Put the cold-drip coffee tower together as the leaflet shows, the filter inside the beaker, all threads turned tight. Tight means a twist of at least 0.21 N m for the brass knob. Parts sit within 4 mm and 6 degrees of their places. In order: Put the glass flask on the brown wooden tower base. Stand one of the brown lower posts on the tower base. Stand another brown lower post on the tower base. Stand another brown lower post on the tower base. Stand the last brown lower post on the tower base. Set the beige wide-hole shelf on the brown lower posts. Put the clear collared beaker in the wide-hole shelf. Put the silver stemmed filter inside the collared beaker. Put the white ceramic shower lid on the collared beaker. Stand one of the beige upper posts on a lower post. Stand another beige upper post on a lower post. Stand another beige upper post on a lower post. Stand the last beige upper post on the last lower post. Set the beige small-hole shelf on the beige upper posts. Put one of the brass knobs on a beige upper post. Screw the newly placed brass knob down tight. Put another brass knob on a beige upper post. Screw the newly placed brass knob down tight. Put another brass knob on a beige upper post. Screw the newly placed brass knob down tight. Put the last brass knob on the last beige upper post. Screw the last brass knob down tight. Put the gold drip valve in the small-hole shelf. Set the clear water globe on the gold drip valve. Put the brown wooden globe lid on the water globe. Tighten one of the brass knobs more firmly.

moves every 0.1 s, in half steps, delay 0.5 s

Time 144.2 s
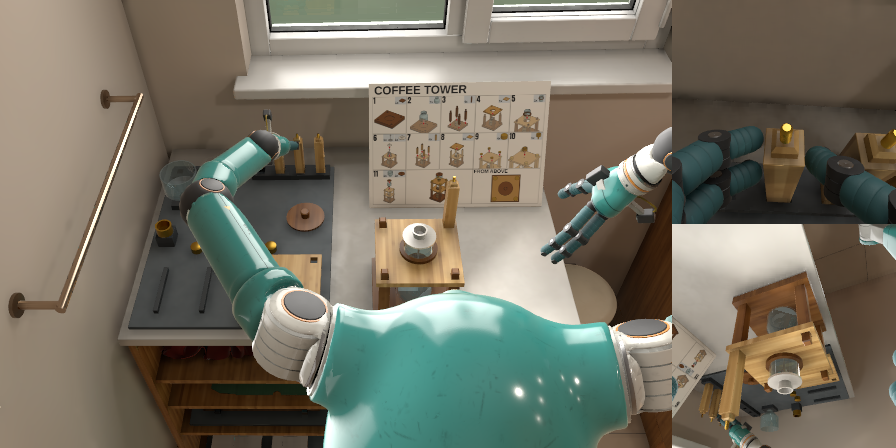C547 R588711444449584519465500406126t500425646i512574647m488574647e674688391 L451766562501564577600500498024t500521645i512480647m488480646e437702449

Lt500469483i500523489m500522490
Lt500468481i500525488m500524488
Lt500469482m500525488
hold
Lt500470483
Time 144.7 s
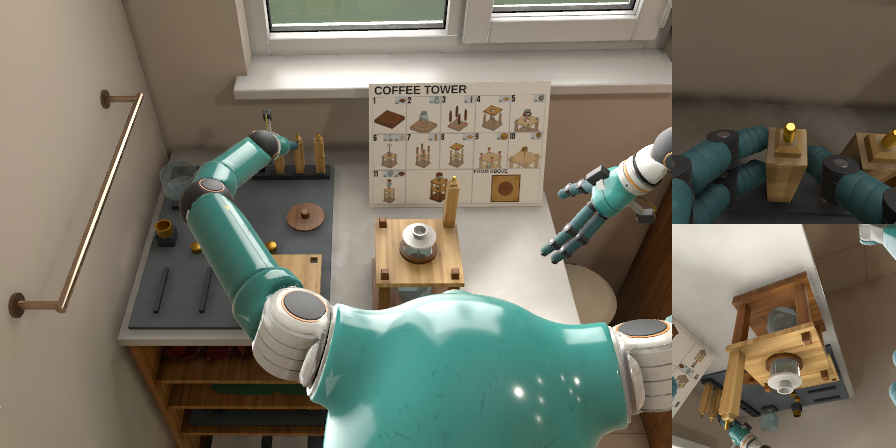C547 R588711444449584519465500406126t500425646i512574647m488574647e674688391 L451766562501564577600500498019t500519646i512484647m488483647e436702449

hold
hold
L500486500
L500466500
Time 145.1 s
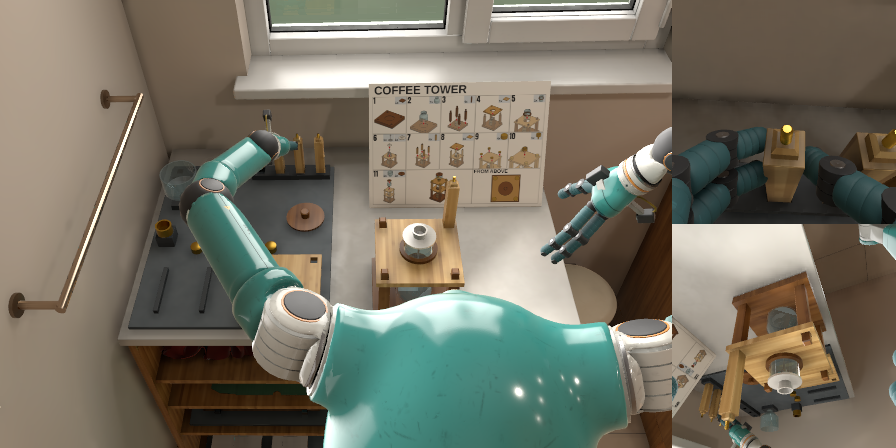C547 R588711444449584519465500406126t500425646i512574647m488574647e674688391 L451766562501564577600500498015t500516644i512484646m488484646e436702449

L501452498
L502450497500502500500
L502458492501508503500
L508468486501516505500
L513472473501522505500
L522470459500526504500
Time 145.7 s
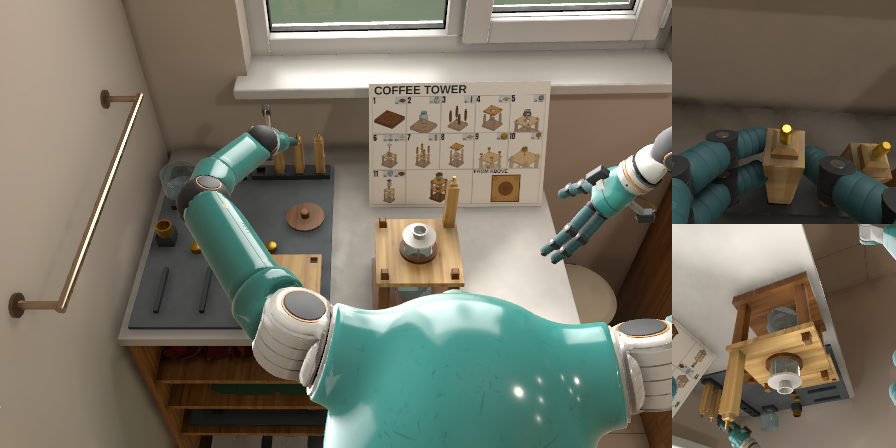C547 R588711444449584519465500406126t500425646i512574647m488574647e674688391 L451761562501564577600500499015t500516644i512484646m488484646e436700448

L532466442500532504500e459462464
L543464428500536507500
L549464420499538506500
L555466419497538505500
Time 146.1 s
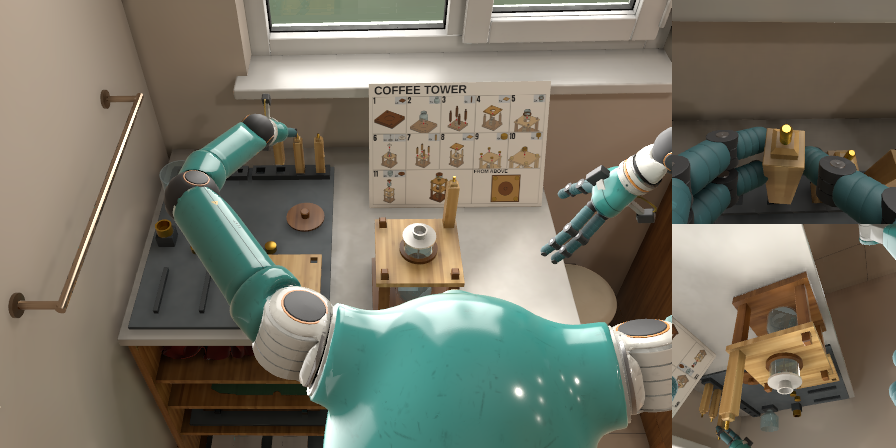C547 R588711444449584519465500406126t500425646i512574647m488574647e674688391 L453753560506564577599503490015t500516644i512484646m488484646e432694446

L557466422498538503500
L557468427496540502500
L556468433496540502500
L555470437496540502500
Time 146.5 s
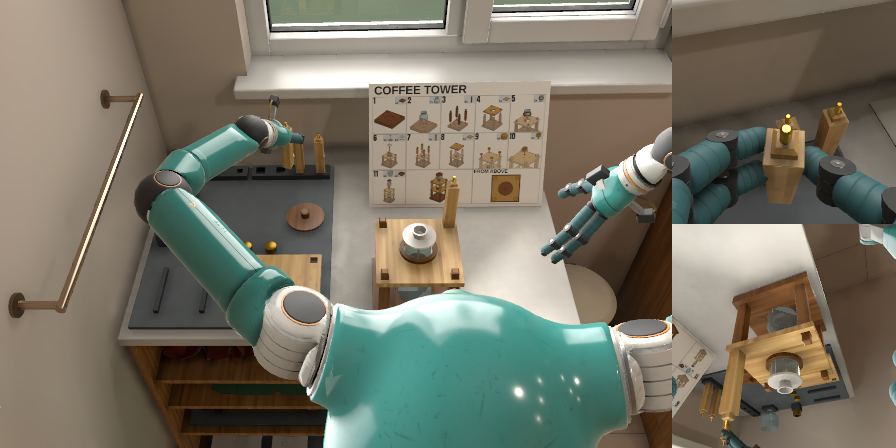C547 R588711444449584519465500406126t500425646i512574647m488574647e674688390 L461745546521564574594507467015t500516644i512484646m488484646e423687438

L555472442496538500500
L554472444494538499500
L553474445497538498500
L552476447497540498500
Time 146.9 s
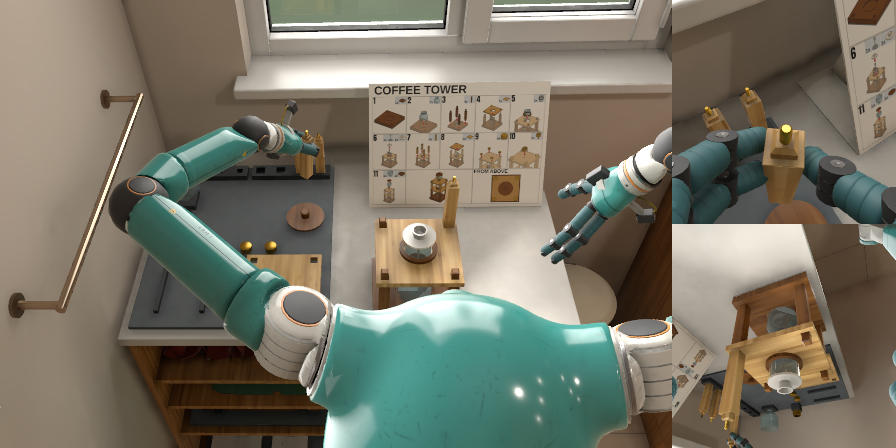C547 R588711444449584519465500406126t500425646i512574647m488574647e674688390 L474738530539567564581509442015t500516644i512484646m488484646e416682430

L549478448495540497500
L549476448496538495500e507500509
L549478448496538495500
L549480448496538495500
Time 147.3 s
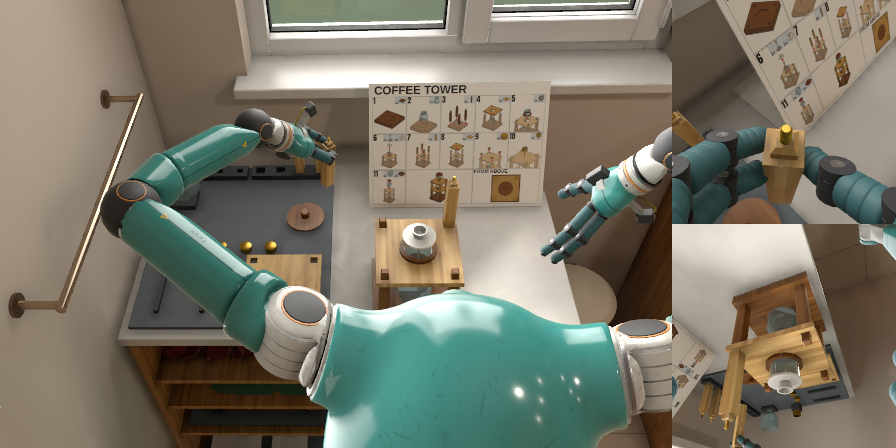C547 R588711444449584519465500406126t500425646i512574647m488574647e674688391 L486732517555568548561507421015t500516644i512484646m488484646e414681427

L548482450497538494500
L549484452499536495500
L541486462499530495500
L530490473499522495500
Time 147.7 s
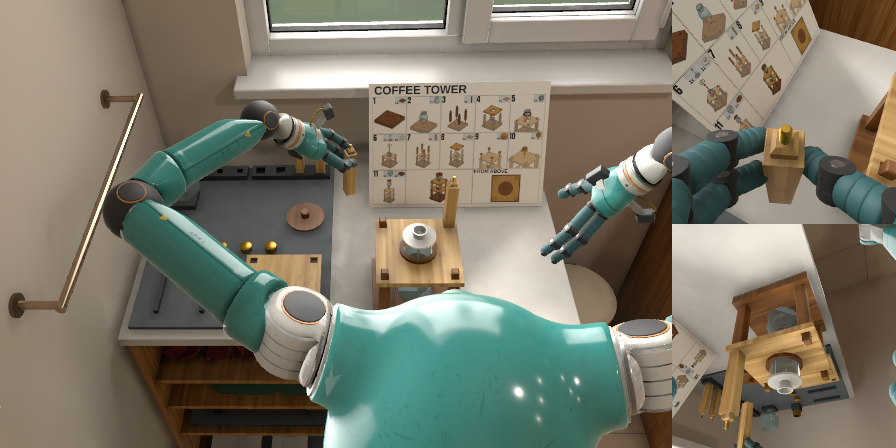C547 R588711444449584519465500406126t500425646i512574647m488574647e674688390 L498727505568568529536504407015t500516644i512484646m488484646e415682428

L518494485499514497500
hold
hold
hold
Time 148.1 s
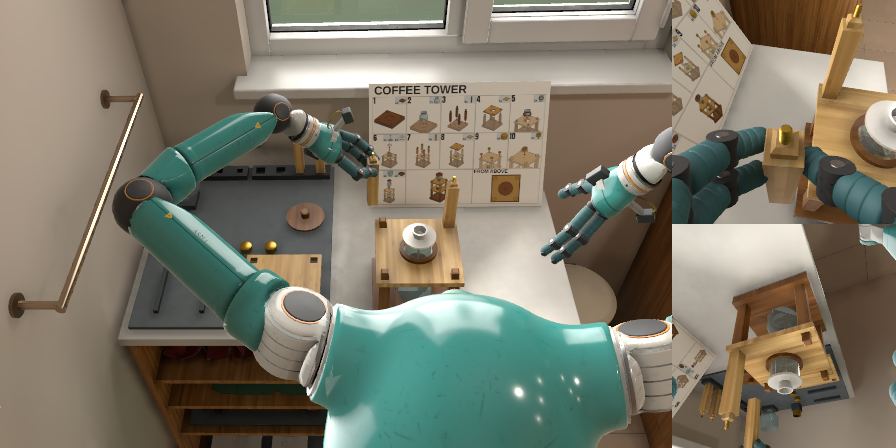C547 R588711444449584519465500406126t500425646i512574647m488574647e674688390 L509723494575565508509501400015t500516644i512484646m488484646e417684431

L500504484499496502500
L500508468499494502500
L501510463499492502500
L500512468499492502500
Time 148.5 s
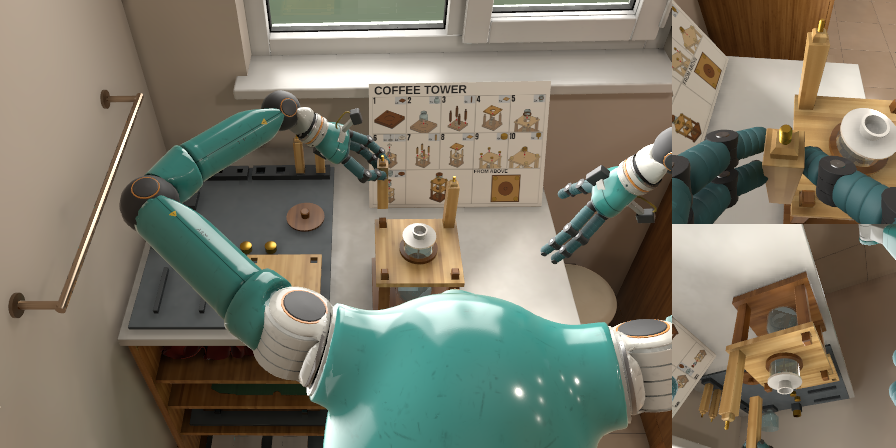C547 R588711444449584519465500406126t500425646i512574647m488574647e674688390 L512722491577564501501501400015t500516644i512484646m488484646e419685434

L499514481
L499516495
L499512502
hold
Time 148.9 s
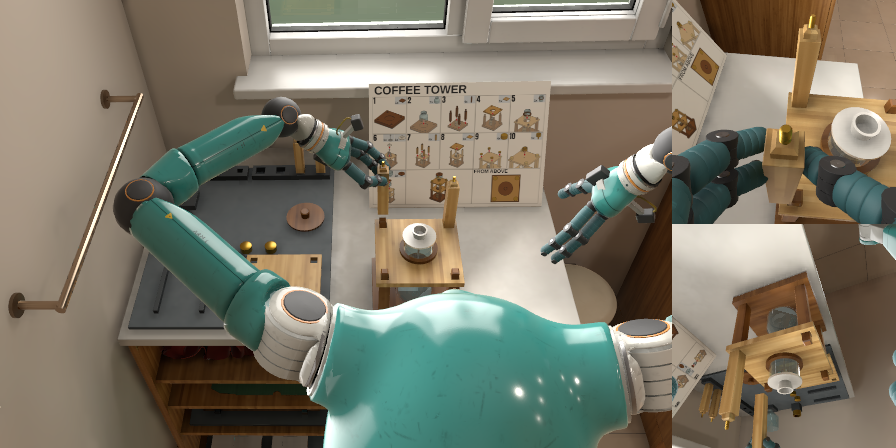C547 R588711444449584519465500406126t500425646i512574647m488574647e674688391 L512723487576565503504500400015t500516644i512484646m488484646e417684431

hold
hold
L500506500e499492497
L500514500502498501500e499496497
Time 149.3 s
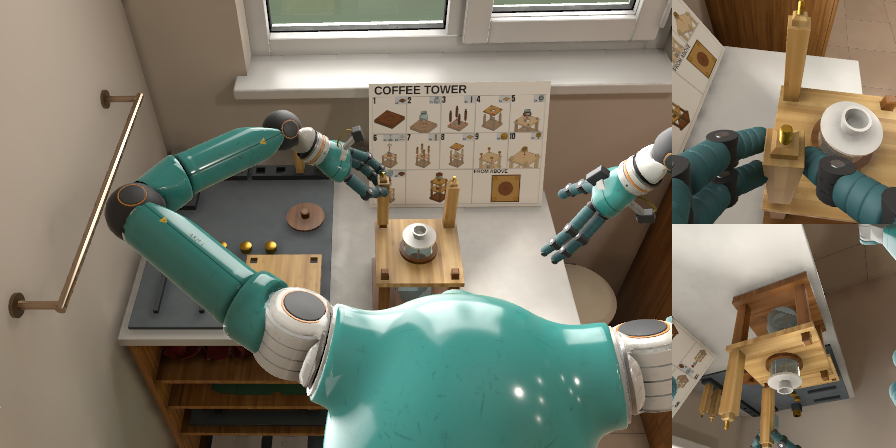C547 R588711444449584519465500406126t500425646i512574647m488574647e674688390 L512726484576565505507500400015t500516644i512484646m488484646e415684428

L500516500502496501500t500470484m500526487e498504499
L501516498e498504499
L500510500
hold
L500506500
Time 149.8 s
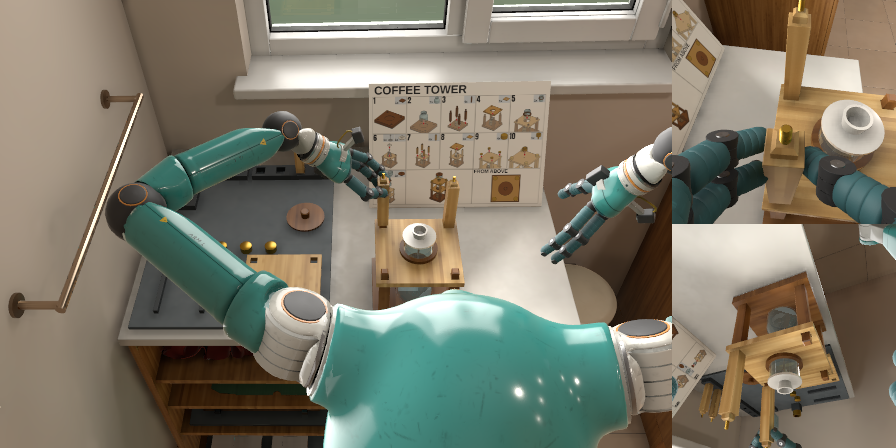C547 R588711444449584519465500406126t500425646i512574647m488574647e674688390 L512727484576565505507500400015t500516644i512484646m488484646e415683428

hold
Lt500477489i500520492m500520491
L500502500t500492497i500507498m500507498
Lt500501500i500499500m500499500
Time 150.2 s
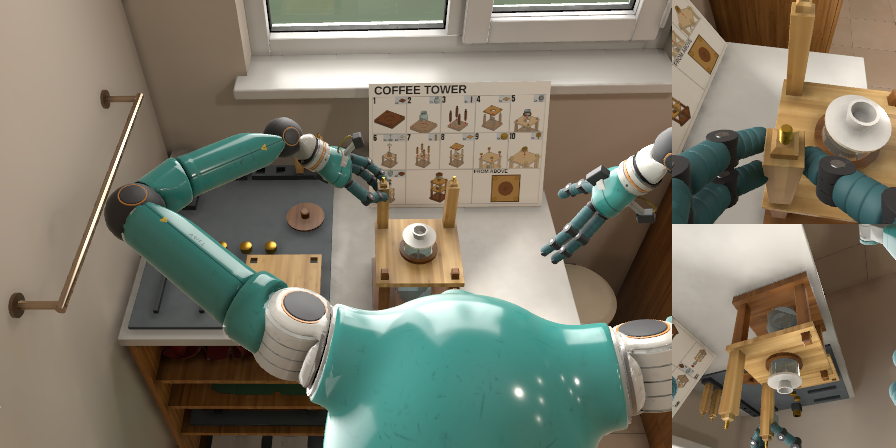C547 R588711444449584519465500406126t500425646i512574647m488574647e674688390 L512729484575565507509501400015t500516644i512484646m488484646e415684428

L500500500t500502500i500498500m500498500
Lt500503500i500497500m500497500
Lt500503500i500496500m500496500
Lt500507500i500493500m500494500
Lt500505500
Li500496500
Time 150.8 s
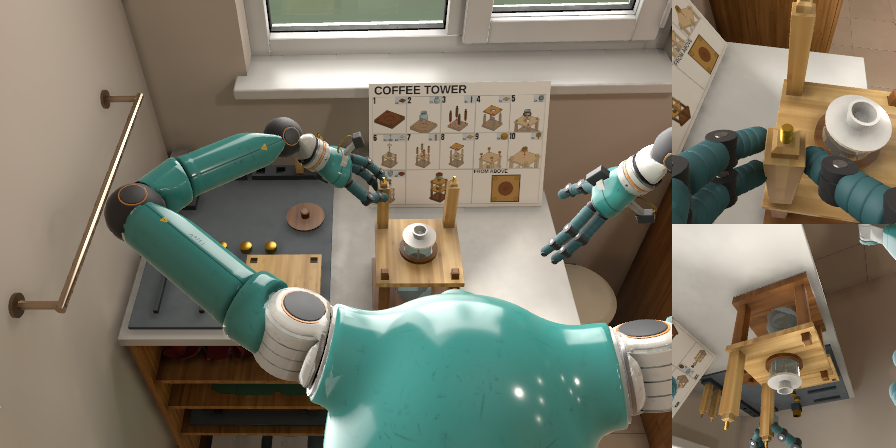C547 R588711444449584519465500406126t500425646i512574647m488574647e674688390 L512729484575565507509501400019t500518645i512483647m488482646e415684428

L497498501
L485488498t500501501
L472476497500498500500
L469476498498494499500
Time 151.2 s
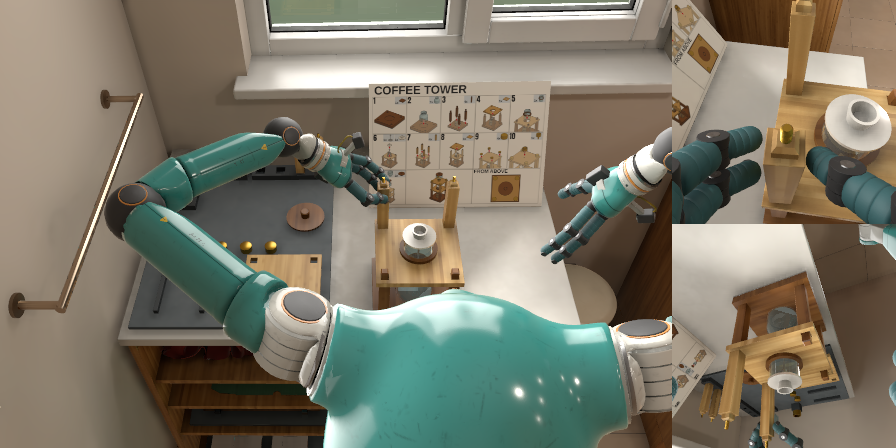C547 R588711444449584519465500406126t500425646i512574647m488574647e674688390 L512729484575565507509501400029t500524645i512477647m488478646e415684428

L473482503498492499500
L480490507497488501500
L484498511497484501500
L483504518497482501500
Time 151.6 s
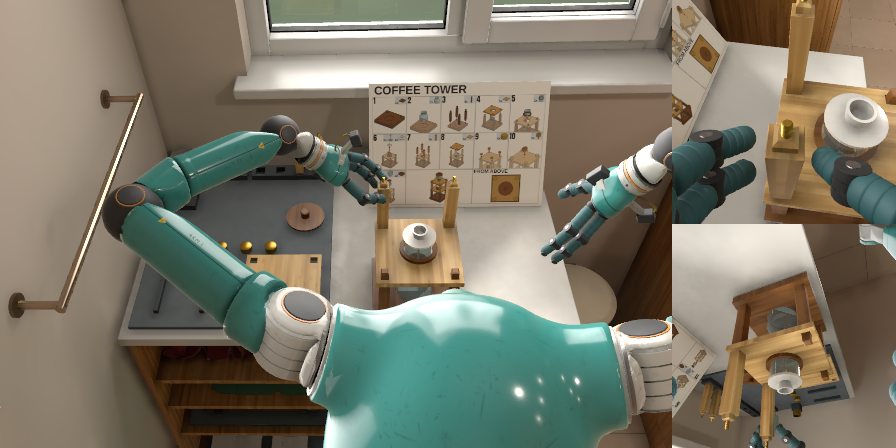C547 R588711444449584519465500406126t500425646i512574647m488574647e674688390 L510727484575565507509501400034t500526645i512475647m488475647e414683427

L479508525499480502500t500498500i500501500m500501500
L474514540499474502500t500499500
L468524555497468501500
L464530565497464501500
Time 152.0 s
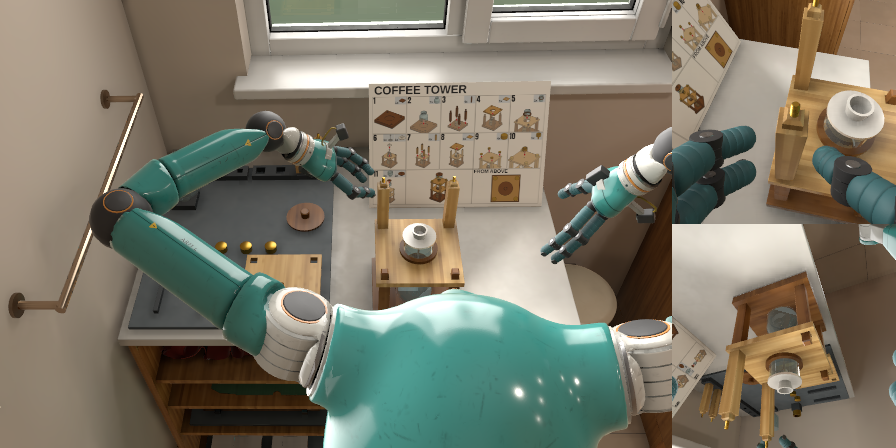C547 R588711444449584519465500406126t500425646i512574647m488574647e674688390 L505724484575565512516499401034t500526646i512475647m488475647e411681422

L463532571499462502500
L465532572499462502500
L466534573499464502500e515498523
L467532571501464503500
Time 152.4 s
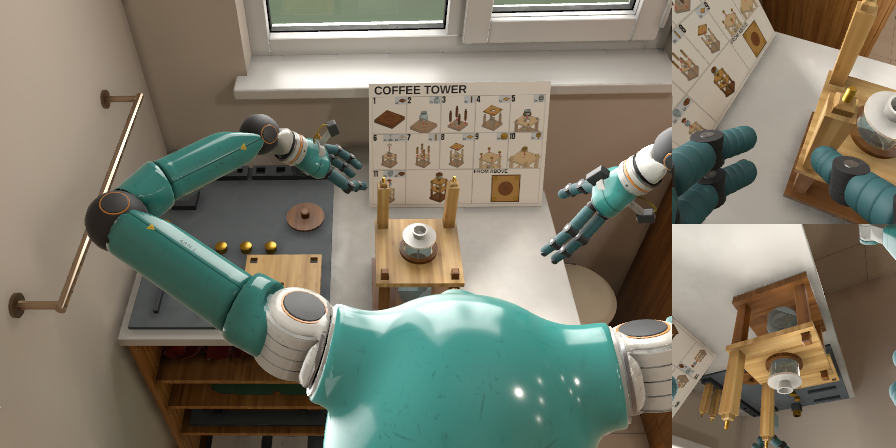C547 R588711444449584519465500406126t500425646i512574647m488574647e674688390 L499726492571566524533498406032t500525646i512476647m488476646e410680420

L467530571501462503500
L465528568502462501500
L464530565502462501500
L462532564501462503500
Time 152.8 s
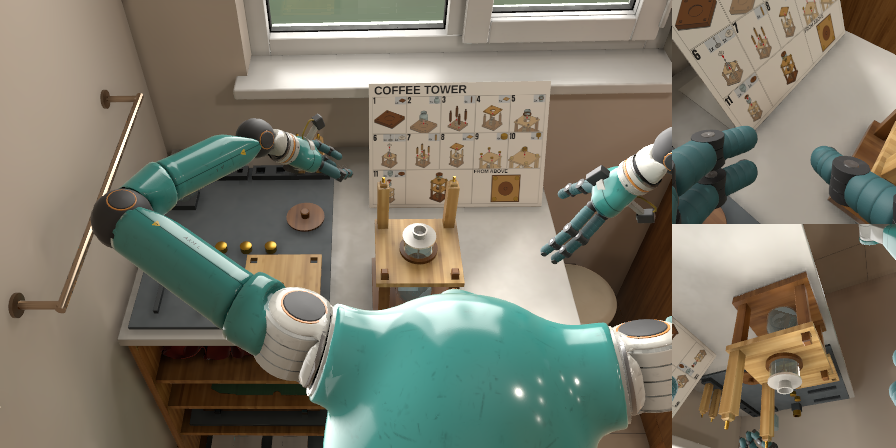C547 R588711444449584519465500406126t500425646i512574647m488574647e674688390 L491733507561567541558497419032t500525646i512476647m488476646e412682423

L463530562502464501500
L462532561502462501500
L460536560502462501500
L460536560504462500500
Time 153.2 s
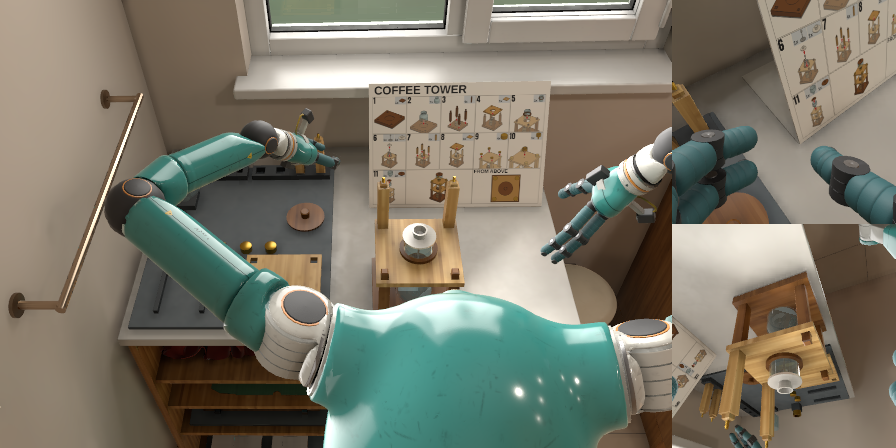C547 R588711444449584519465500406126t500425646i512574647m488574647e674688391 L483740523547568557578498438032t500525646i512476647m488476646e415681428

L461538558504462500500
L470538554504464500500
L478536550505466499500
L485530538503472499500
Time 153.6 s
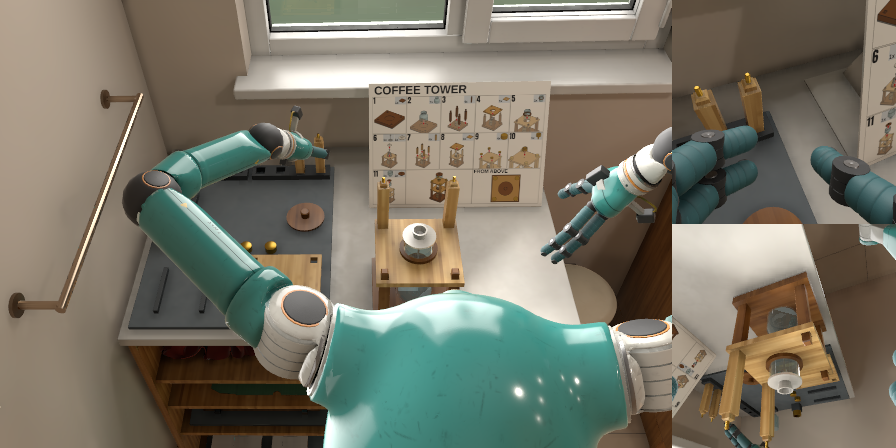C547 R588711444449584519465500406126t500425646i512574647m488574647e674688391 L474747536529568568592499461032t500525646i512476647m488476646e420683435

L493520524503480499500
L498510511
L501504503500496500500
L500500500500498500500
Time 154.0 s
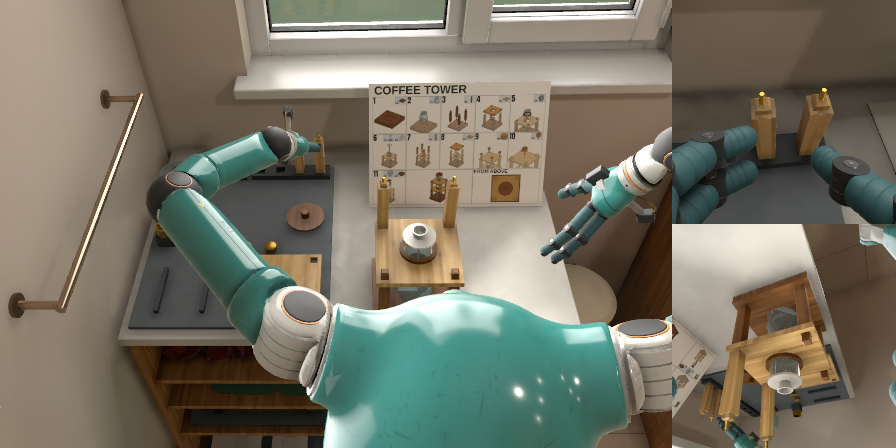C547 R588711444449584519465500406126t500425646i512574647m488574647e674688391 L466755549510565575599500487032t500525646i512476647m488476646e426691442

hold
hold
L500510512
L500518523
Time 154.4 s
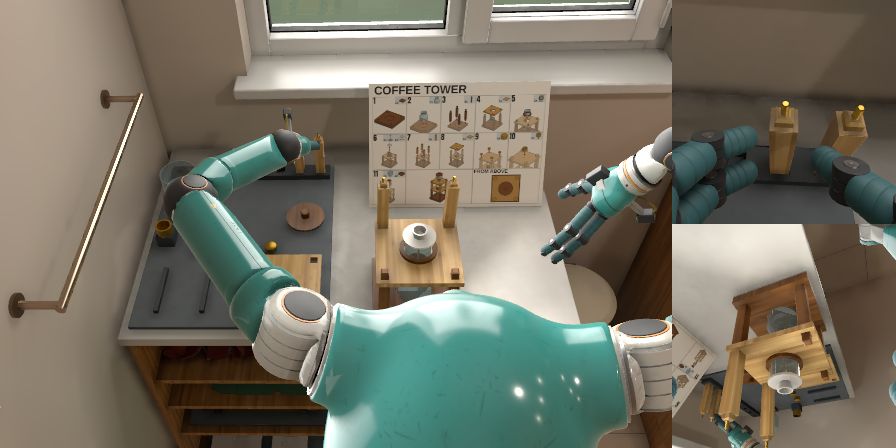C547 R588711444449584519465500406126t500425646i512574647m488574647e674688391 L464759553501564577600500499032t500525646i512476647m488476646e431696446

L502526529
L501524531
L500522528
L501518522
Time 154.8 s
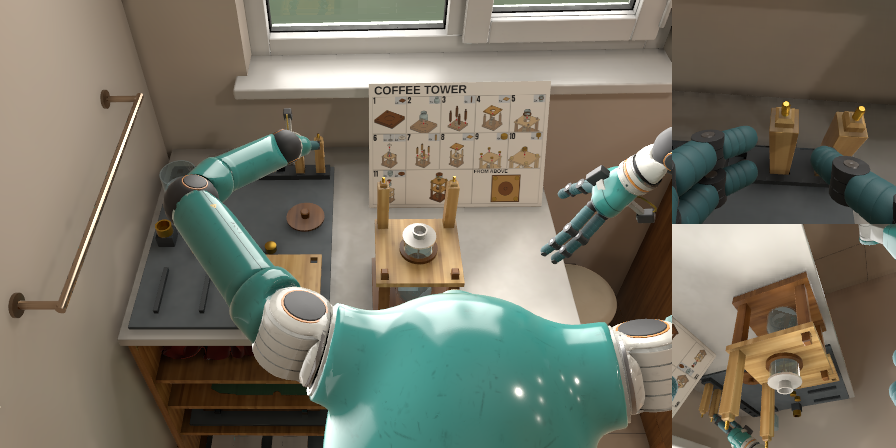C547 R588711444449584519465500406126t500425646i512574647m488574647e674688391 L464759553501564577600500499032t500525646i512476647m488476646e431696446

L500510512
hold
hold
Lt500495500i500504500m500504500
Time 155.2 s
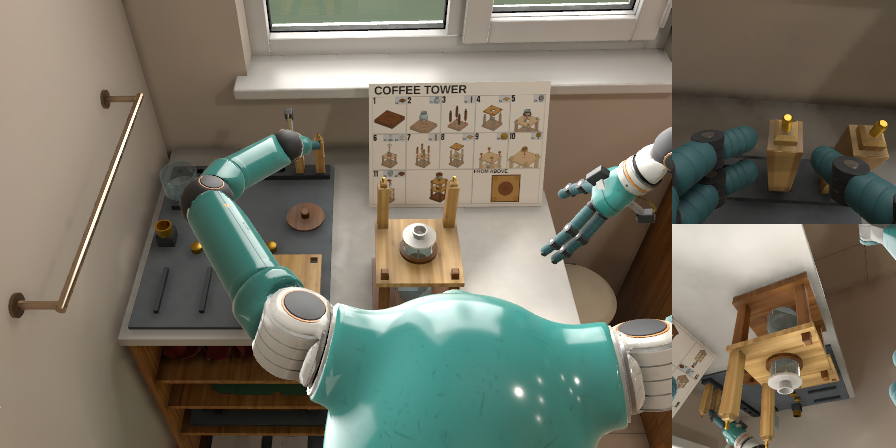C547 R588711444449584519465500406126t500425646i512574647m488574647e674688391 L464764560501564577600500499032t500525646i512476647m488476646e437700449

Lt500494500i500505500m500505500
Lt500494500i500505500
Lt500494500i500505500m500505500
Lt500494500i500505500m500505500
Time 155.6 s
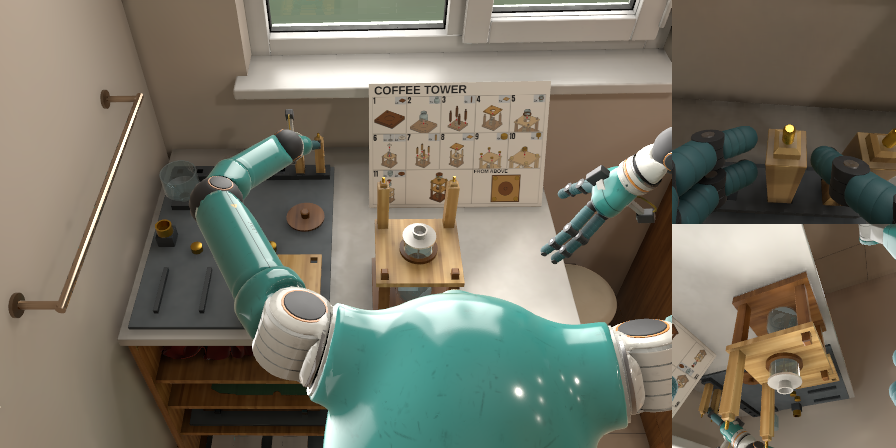C547 R588711444449584519465500406126t500425646i512574647m488574647e674688391 L464766562501564577600500499032t500525646i512476647m488476646e440703451

Lt500499500i500505500m500505500
Lt500493497i500505498m500505498
Lt500480490i500514494m500514494
Lt500469483i500522490m500522490
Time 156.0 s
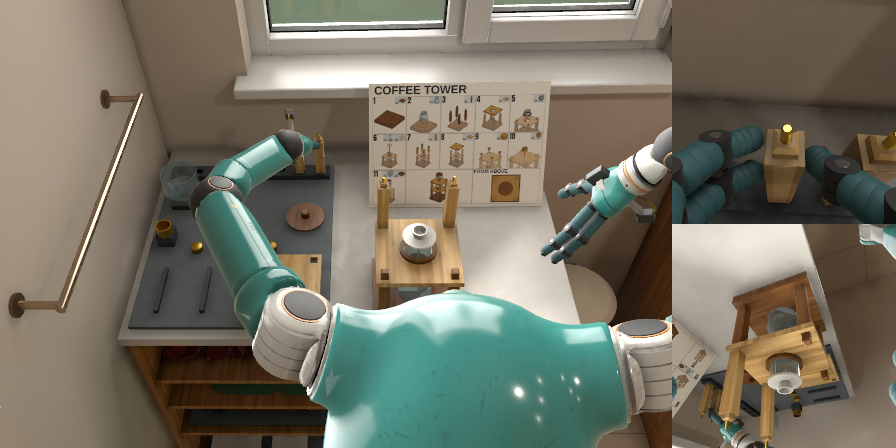C547 R588711444449584519465500406126t500425646i512574647m488574647e674688391 L464766562501564577600500499022t500519646i512480647m488481646e440703451

Lt500467481i500524489m500524489
Li500525489m500525489
Lt500469482i500525488
Lm500525488
hold
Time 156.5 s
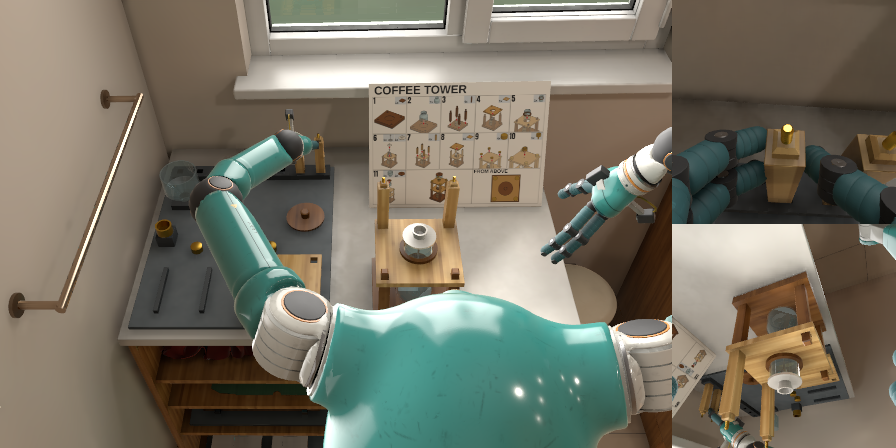C547 R588711444449584519465500406126t500425646i512574647m488574647e674688391 L464766562501564577600500499017t500517646i512483647m488483646e440703451

hold
L501480498500502500500
L501460498e495470497
L501446498500502500500e493462496
L503448495500504500500
L507456481500514500500
L518452466500524500500
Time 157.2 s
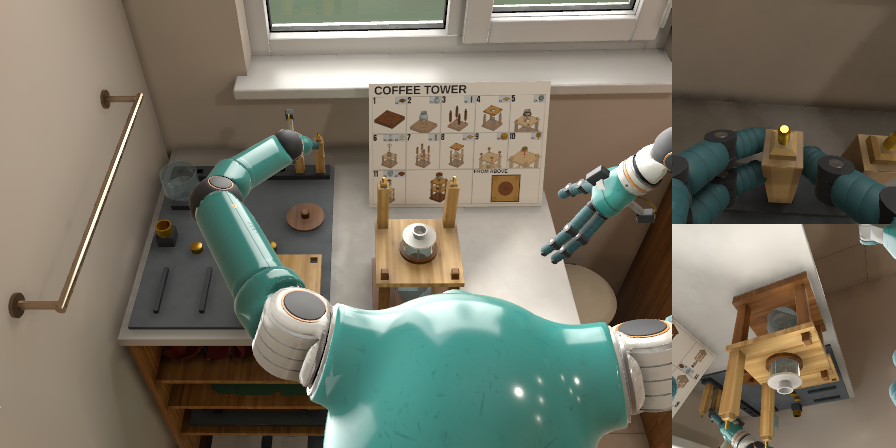C547 R588711444449584519465500406126t500425646i512574647m488574647e674688391 L464766562501564577600500499015t500516645i512483646m488483646e440703451

L530450446500528500500
L542452429501530498500
L549456420501530498500
L556460417500528500500
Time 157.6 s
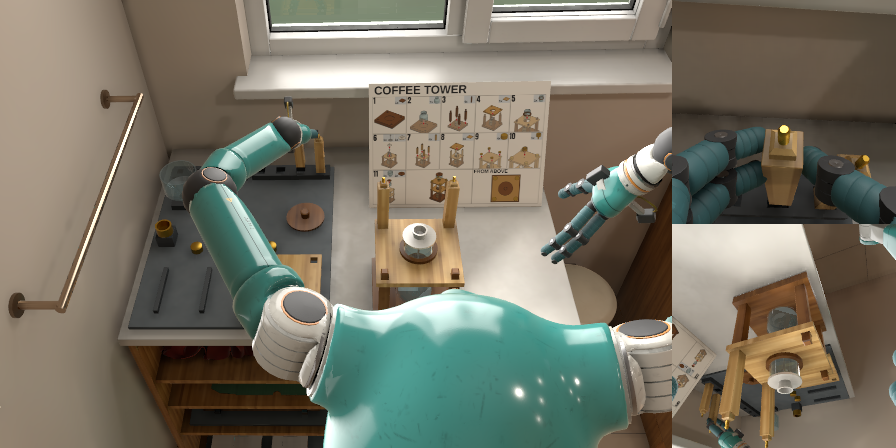C547 R589711444449584519465500406126t500425646i512574647m488574647e674688390 L464756561502564577600500497015t500516645i512483646m488483646e438696450

L560460417500528500500
L564460419500528500500
L566460420500526500500e482468475
L567462421500526500500
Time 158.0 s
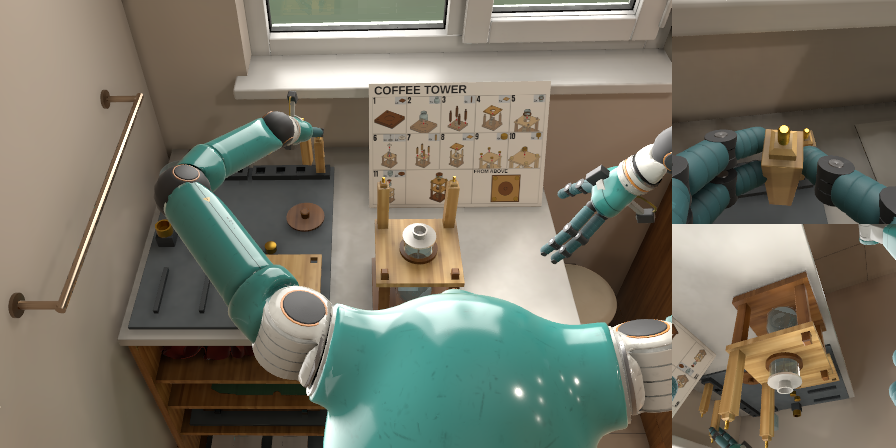C547 R588711444449584519465500406126t500425646i512574647m488574647e674688390 L471745550517563575598500478015t500516645i512483646m488483646e428688443

L568462424500528500500
L570460425500528500500
L572462424500528500500
L571464426500528500500
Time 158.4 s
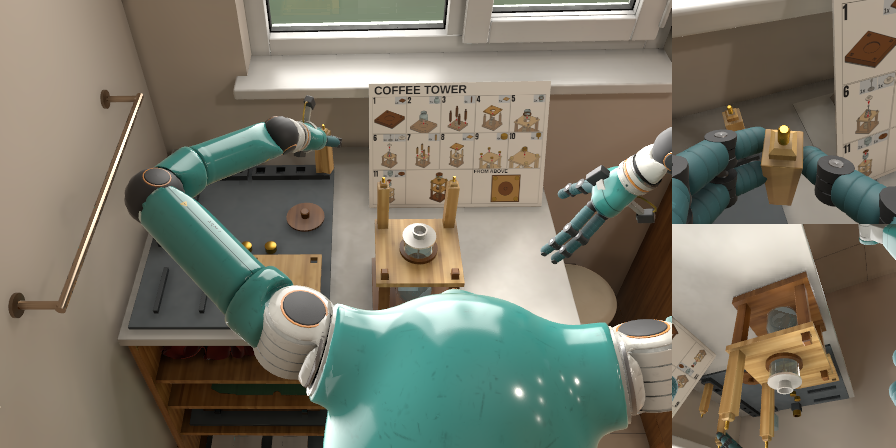C547 R588711444449584519465500406126t500425646i512574647m488574647e674688390 L484737533532563571591500458015t500516645i512483646m488483646e421682435

L571466426498528499500e507478500
L571468426498528499500e511476502
L571470426500528500500
L571472423500530500500
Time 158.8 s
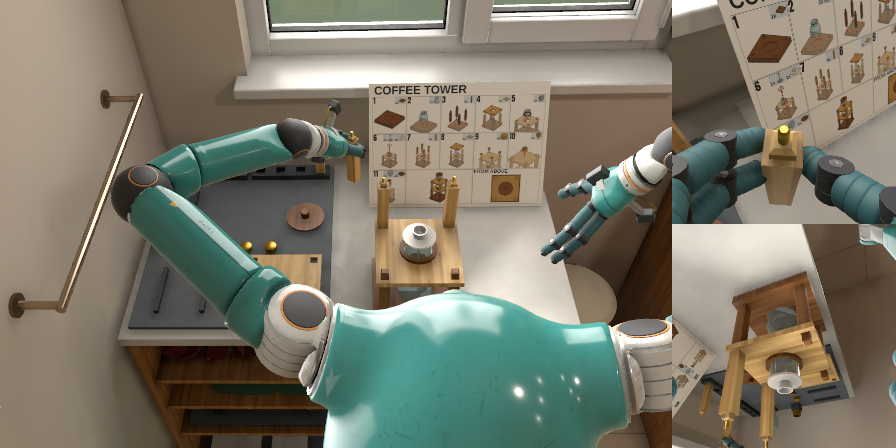C547 R588711444449584519465500406126t500425646i512574647m488574647e674688391 L500728516545563563581501441015t500516645i512483646m488483646e418676431

L570482421500532500500
L569484418500532500500
L566490416500534500500
L562496411500534500500e524490519
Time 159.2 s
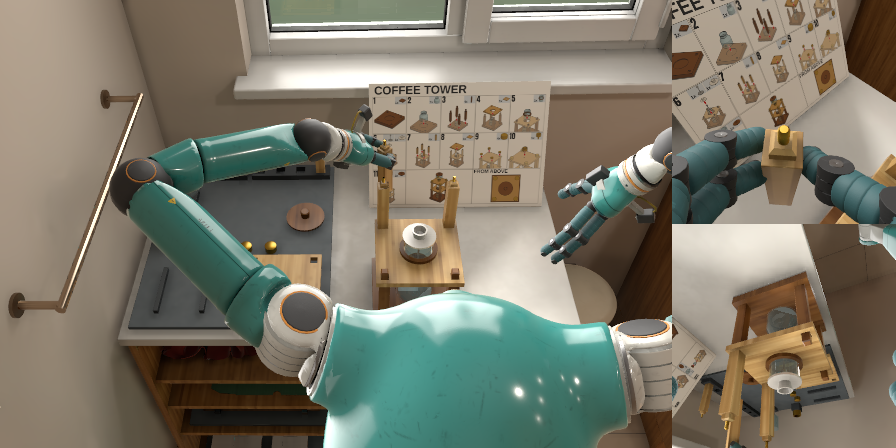C547 R588711444449584519465500406126t500425646i512574647m488574647e674688391 L516720500558563552567500426015t500516645i512483646m488483646e420672430

L558506409501536498500
L553514410500536500500
L550520416500536500500
L544524421500534500500
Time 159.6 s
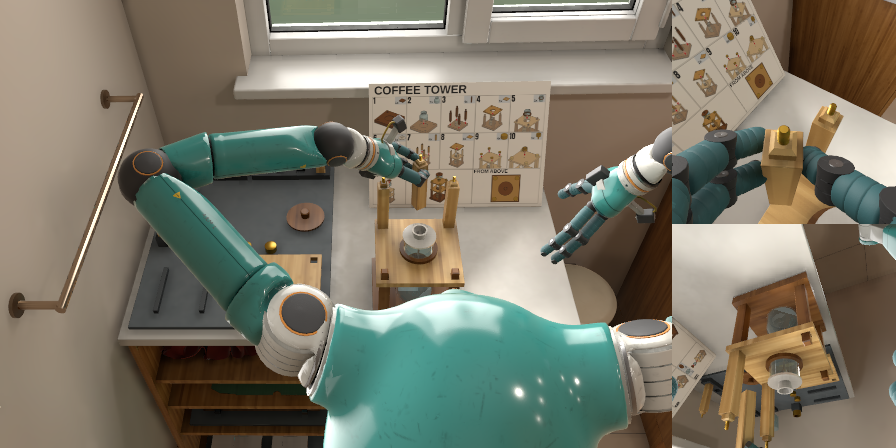C547 R588711444449584519465500406126t500425646i512574647m488574647e674688390 L532715483568563538548501412015t500516645i512483646m488483646e423670433

L533522440500528500500
L521516464498520499500
L510508483498510499500
L503504495500504500500t500470483
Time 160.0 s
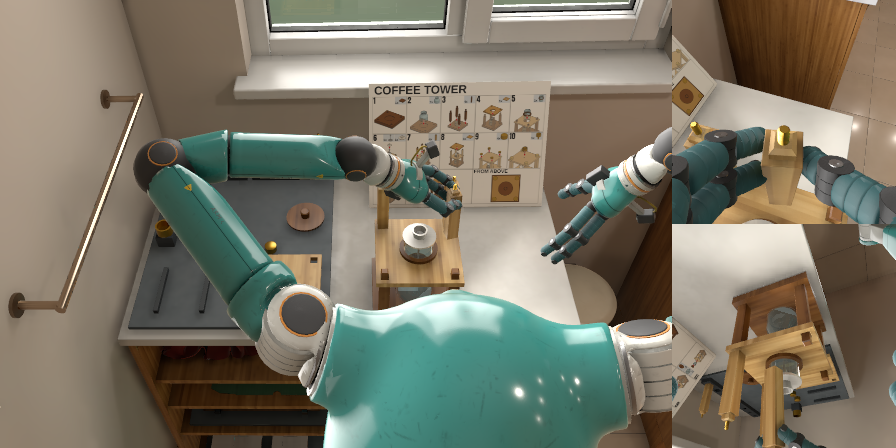C547 R588711444449584519465500406126t500425646i512574647m488574647e674688391 L546716463576563519524501403015t500516645i512483646m488483646e429670438

Le501494498
hold
hold
hold
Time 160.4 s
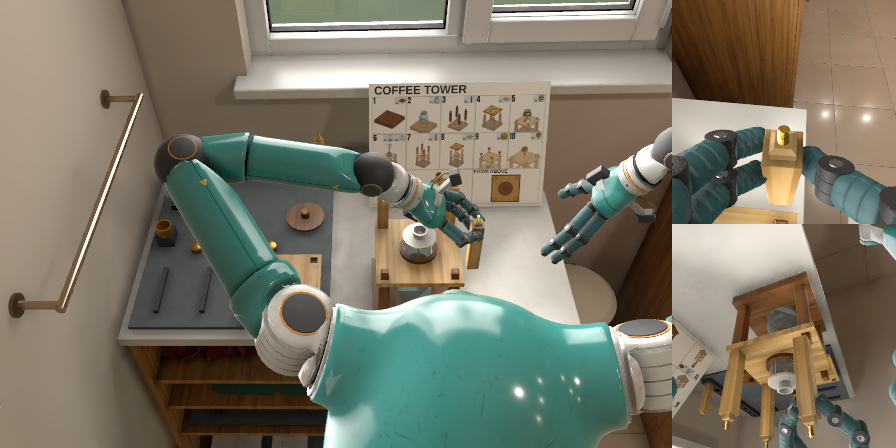C547 R588711444449584519465500406126t500425646i512574647m488574647e674688391 L553721449578563503503501400015t500516645i512483646m488483646e434673444

hold
L483502502500496500500
L467508504500494500500
L462510505502494501500
